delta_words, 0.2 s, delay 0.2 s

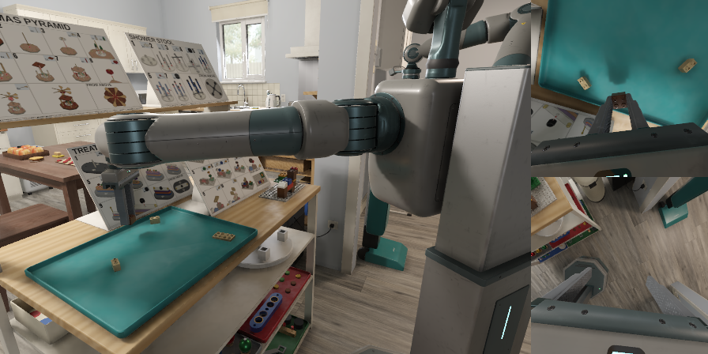R 581 153 1256, 0 100 0, 91 0 42, 128. L -433 394 851, -1 100 0, -5 0 -100, 31. Base. Camera 458, 0 30 95, 100 1 0

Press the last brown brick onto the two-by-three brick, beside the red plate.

R right 0 tipaway 0 L right 103 up 30 away 58 ccw 11 close 31 B500500500
